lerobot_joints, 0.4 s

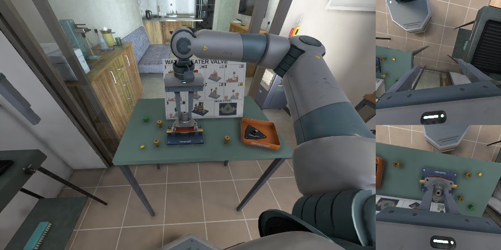R joints 106 40 -90 112 -75 95 -89, 541 -184 123, 0 0 -100, 33 95 0, 31. L joints 131 50 -109 103 117 -97 50, 542 315 236, 0 0 -100, 0 100 0, 128. Torso joints 576. Camera 132 -31 467, 68 -28 -68, -38 -93 0
{"right_j1.pos": 105.6, "right_j2.pos": 40.5, "right_j3.pos": -89.7, "right_j4.pos": 111.9, "right_j5.pos": -75.2, "right_j6.pos": 95.2, "right_j7.pos": -88.8, "right_grip.pos": 25, "left_j1.pos": 131.0, "left_j2.pos": 50.3, "left_j3.pos": -109.4, "left_j4.pos": 102.8, "left_j5.pos": 117.4, "left_j6.pos": -97.3, "left_j7.pos": 49.8, "left_grip.pos": 100, "t1.pos": 576.2}

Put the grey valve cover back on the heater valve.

{"right_j1.pos": 105.4, "right_j2.pos": 40.6, "right_j3.pos": -91.2, "right_j4.pos": 112.4, "right_j5.pos": -75.9, "right_j6.pos": 93.7, "right_j7.pos": -88.8, "right_grip.pos": 1, "left_j1.pos": 131.1, "left_j2.pos": 50.3, "left_j3.pos": -109.4, "left_j4.pos": 102.7, "left_j5.pos": 117.5, "left_j6.pos": -97.4, "left_j7.pos": 49.8, "left_grip.pos": 100, "t1.pos": 575.3}
